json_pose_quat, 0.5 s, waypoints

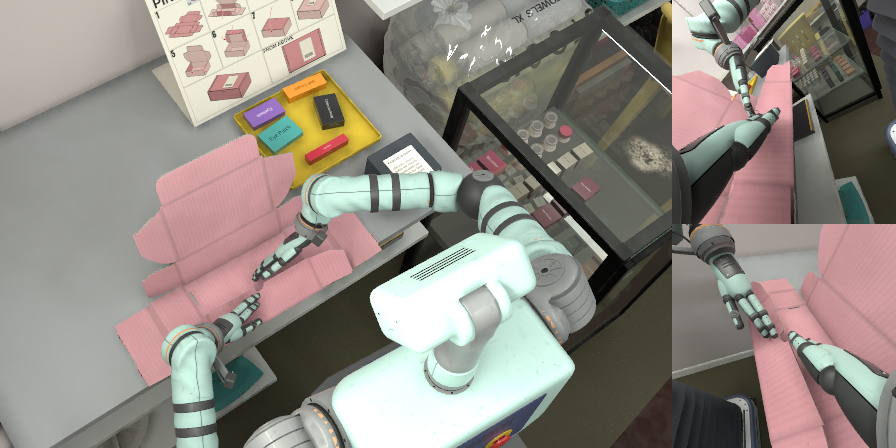R 382 22 888, -65 8 -76, 55 74 -39, 25, tips 46 88 62, 22 121 81, 1 129 85. L 344 185 863, 2 -3 -100, -54 84 -3, 27, tips 47 -87 63, 23 -119 82, 16 -135 76. Base. Camera -183 380 2340, 39 -30 -87, -50 -86 7
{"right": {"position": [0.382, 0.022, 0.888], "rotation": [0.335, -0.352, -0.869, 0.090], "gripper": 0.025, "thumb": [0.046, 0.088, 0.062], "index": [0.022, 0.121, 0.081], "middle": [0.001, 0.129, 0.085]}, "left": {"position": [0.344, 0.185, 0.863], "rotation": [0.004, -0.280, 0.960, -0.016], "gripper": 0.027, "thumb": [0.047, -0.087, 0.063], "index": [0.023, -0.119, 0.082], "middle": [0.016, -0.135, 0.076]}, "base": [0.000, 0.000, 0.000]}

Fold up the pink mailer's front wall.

{"right": {"position": [0.378, 0.017, 0.878], "rotation": [0.352, -0.356, -0.857, 0.125], "gripper": 0.009, "thumb": [0.047, 0.088, 0.063], "middle": [-0.011, 0.101, 0.105]}, "left": {"position": [0.350, 0.185, 0.856], "rotation": [-0.005, -0.291, 0.957, 0.000], "gripper": 0.023, "index": [0.022, -0.120, 0.081], "middle": [-0.008, -0.126, 0.087]}}
